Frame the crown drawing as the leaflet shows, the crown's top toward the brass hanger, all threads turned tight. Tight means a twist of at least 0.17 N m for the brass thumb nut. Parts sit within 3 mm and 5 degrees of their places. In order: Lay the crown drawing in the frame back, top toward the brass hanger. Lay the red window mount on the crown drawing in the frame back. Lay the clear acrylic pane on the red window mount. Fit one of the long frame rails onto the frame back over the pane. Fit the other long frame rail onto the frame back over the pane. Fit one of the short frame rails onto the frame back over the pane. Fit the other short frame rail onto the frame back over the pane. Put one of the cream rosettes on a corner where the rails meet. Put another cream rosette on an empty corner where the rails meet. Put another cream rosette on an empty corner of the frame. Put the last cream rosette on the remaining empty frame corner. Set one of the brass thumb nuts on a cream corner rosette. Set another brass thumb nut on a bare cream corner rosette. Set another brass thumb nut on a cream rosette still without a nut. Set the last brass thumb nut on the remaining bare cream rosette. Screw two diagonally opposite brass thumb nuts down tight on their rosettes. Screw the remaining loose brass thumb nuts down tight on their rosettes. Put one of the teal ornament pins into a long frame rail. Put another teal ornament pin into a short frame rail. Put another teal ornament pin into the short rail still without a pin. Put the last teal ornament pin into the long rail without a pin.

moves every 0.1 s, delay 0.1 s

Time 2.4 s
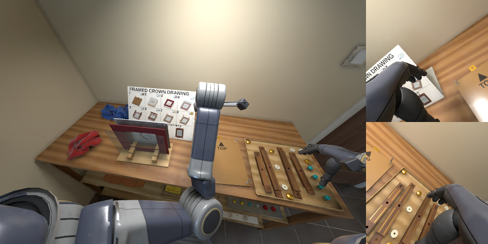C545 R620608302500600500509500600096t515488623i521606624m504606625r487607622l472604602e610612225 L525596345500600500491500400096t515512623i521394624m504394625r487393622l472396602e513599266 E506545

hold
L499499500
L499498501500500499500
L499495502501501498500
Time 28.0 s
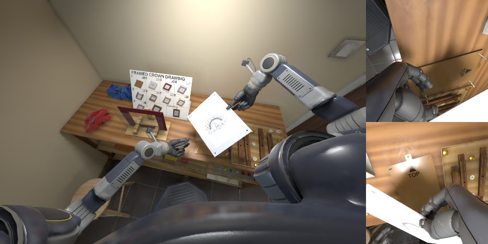C558 R561619348425553460547585526000t515539624i524551625m506552625r490543556l478542550e618569289 L509653318592504540504400501032t515477624i524430625m507430625r490460566l479461560e416624233 E487557

R523510512497506505500 L523498513502499495500
R515506507498504503500 L515498509
R509503504499502502500 L509498505501500498500
R504501501
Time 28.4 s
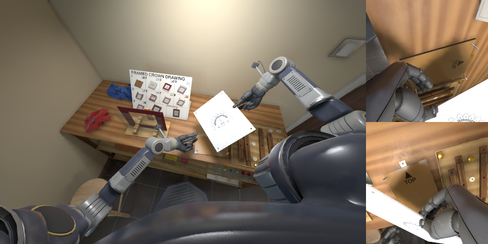C558 R569623353419547464543589519000t515539624i524551625m506552625r490543556l478542550e617573289 L518652323591498540498400499032t515477624i524430625m507430625r490460566l479461560e426628238 E487557

L500499499
hold
hold
hold
hold
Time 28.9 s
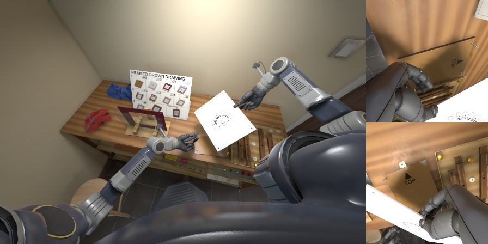C558 R570624353419546464542589519000t515539624i524551625m506552625r490543556l478542550e617573289 L520652324591497540497400499032t515477624i524430625m507430625r490460566l479461560e427628239 E487557

R498498499 L498500499
R497498499 L497500499
hold
hold
L499499498
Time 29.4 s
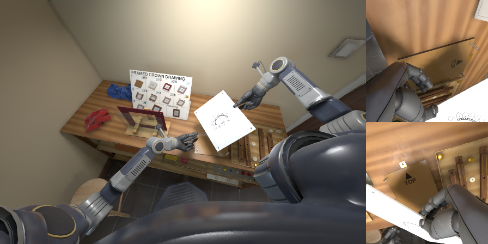C558 R570623353419546464542589519000t515539624i524551625m506552625r490543556l478542550e616573289 L519652324591497540497400499032t515477624i524430625m507430625r490460566l479461560e427628239 E487557

hold
L501500499
L508502500501499502500
L515503502501498504500
L518502504501498504500
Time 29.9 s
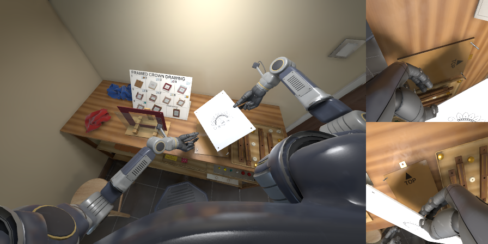C558 R570623353419546464542589519000t515539624i524551625m506552625r490543556l478542550e616573289 L520652324591497540497400499032t515477624i524430625m507430625r490460566l479461560e428628240 E487557

R499499499500500501500 L518499505501498504500
L516496504501499502500
L514493504
L513491505
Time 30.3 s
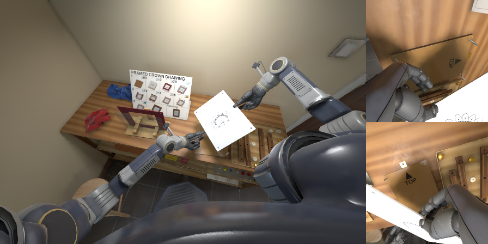C558 R570623354419545464541589519000t515539624i524551625m506552624r490543556l478542550e616573289 L528653327590502543503400497032t515477624i524430625m507430625r490460566l479461560e431628247 E487557

R499499498 L512491504
L508492502
L505495501
L502497500
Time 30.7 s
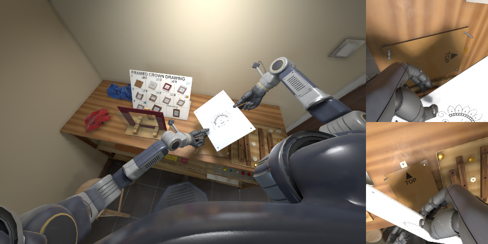C558 R570623353419545464541589519000t515539624i524551625m506552624r490543556l478542550e616573289 L534650329590502543503400497032t515477624i524430625m507430625r490460566l479461560e432626253 E487557

hold
L499499498t500498500i500501500m500502500
Lt500495500i500504500m500505500
Lt500495500
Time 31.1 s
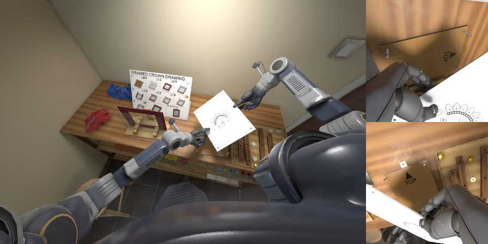C558 R570623353419545464541589519000t515539624i524551625m506552624r490543556l478542550e616573289 L534649329590502543503400497031t515476624i523430625m507431625r490460566l479461560e432626254 E487557

Lt500495500i500504500m500505500
Lt500496500i500504500m500505500
Lt500496500i500504500m500505500
Lt500496500i500505500m500505500
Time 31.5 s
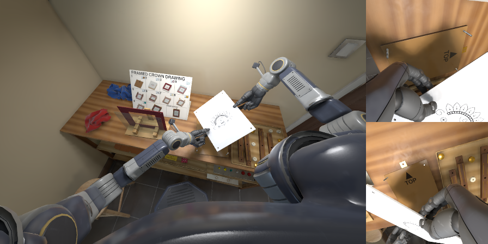C558 R570623353419545464541589519000t515539624i524551625m506552624r490543556l478542550e616573289 L534649329590502543503400497019t515470624i524435625m507437625r490460566l479461560e432626254 E487557

Lt500496500i500505500m500505500
Lt500496500i500505500m500505500
Lt500496500i500505500m500505500
Lt499495500i500505500m500505500
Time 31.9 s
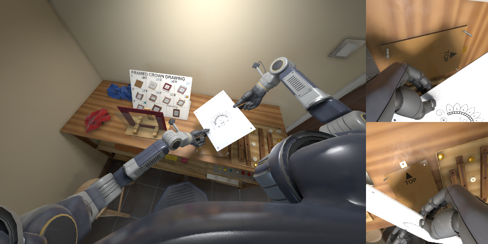C558 R570623353419545464541589519000t515539624i524551625m506552624r490543556l478542550e616573289 L534649329590502543503400497008t516465624i524441625m507443625r490460566l479461560e432626254 E487557

Lt499495500i500505500m500505500
Lt499500500i500505500m500501500
Lt500497499i500501500m500502499
Lt501492497i499503498m499504497r500500499l500500499
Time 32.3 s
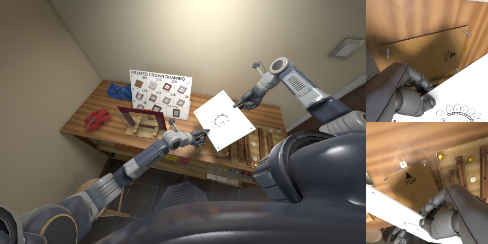C558 R570623353419545464541589519000t515539624i524551625m506552624r490543556l478542550e616573289 L534649329590502543503400497004t515464625i524445626m507446626r490460566l479461560e432626254 E487557

Lt502486496i499504498m499506497r500500497l500500497
Rt507536480i494479489 Lt502485495i499506498m499507497l501500497
Lr500500497
Lt501488496i498506498r500500497l501499497
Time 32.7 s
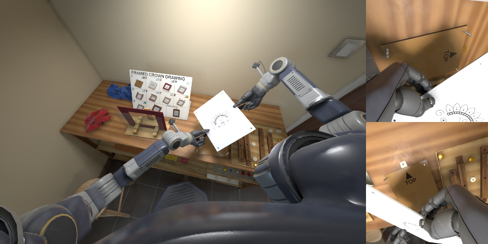C558 R570623353419545464541589519000t515539624i524551625m506552624r490543556l478542550e616573289 L534649329590501543503400497001t515461624i524445626m506446626r490460563l479461557e432626254 E487557

Li498506497
Lr500500497
Rt507535480i495480489m498484490 Lr500499497l500500498
R500503497500502500500t506529486i496483492m499487493 L498501500500502502500
R502509496501504499500t505524489i496486493m499490494 L495504501499504505500e494492515
